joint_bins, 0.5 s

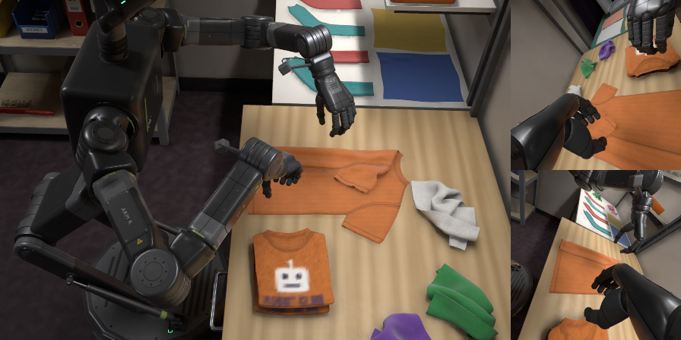R joints 74 59 -57 121 94 -72 -9, 401 -160 968, -1 0 -100, 38 92 -1, 37, tips 15 21 125, 21 72 125, 4 72 125, -12 73 121, -27 75 109. L joints 75 29 -54 96 70 -80 6, 529 53 972, 0 1 -100, -62 78 1, 34, tips 15 -22 124, 21 -71 125, 4 -72 125, -12 -72 122, -28 -74 109. Torso joints 249. Base. Camera 436 -1070 2009, -6 68 -74, 100 8 0

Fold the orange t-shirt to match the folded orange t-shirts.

128 128 128 128 128 128 128 98 128 128 128 128 128 128 128 128 128 128 128 128 128 128 128 128 128 128 128 128 128 128 91 128 128 128 128 128 128 128 128 128 128 128 128 128 128 128 128 128 128 82
